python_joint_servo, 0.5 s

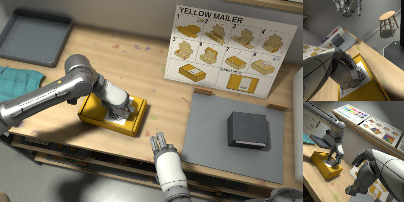R joints 36 29 -96 144 -40 -100 77, 375 10 194, 50 21 -84, 78 33 54, 75, tips 11 5 134, 26 96 135, 7 96 135, -11 44 71. L joints 33 52 -41 114 86 -70 -44, 523 187 79, 0 0 -100, 8 100 0, 38, tips 14 -23 134, 25 -78 135, 7 -78 135, -11 -44 72. Torso joints 800. Base. Camera 166 0 969, 43 8 -90, 22 -98 2
right.servo_j([0.622, 0.503, -1.681, 2.506, -0.693, -1.738, 1.344])
right.gripper.move(0.075)
right.move_thumb(0.011, 0.005, 0.134)
right.move_index(0.026, 0.096, 0.135)
right.move_middle(0.007, 0.096, 0.135)
right.move_ring(-0.011, 0.044, 0.071)
left.servo_j([0.569, 0.910, -0.711, 1.988, 1.500, -1.217, -0.763])
left.gripper.move(0.038)
left.move_thumb(0.014, -0.023, 0.134)
left.move_index(0.025, -0.078, 0.135)
left.move_middle(0.007, -0.078, 0.135)
left.move_ring(-0.011, -0.044, 0.072)
torso.move(0.800)
base.move(0.000, 0.000, 0.000)

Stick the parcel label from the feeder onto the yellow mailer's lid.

right.servo_j([0.622, 0.500, -1.682, 2.508, -0.696, -1.742, 1.341])
left.servo_j([0.552, 0.946, -0.694, 2.058, 1.508, -1.221, -0.723])
left.move_ring(-0.011, -0.043, 0.072)
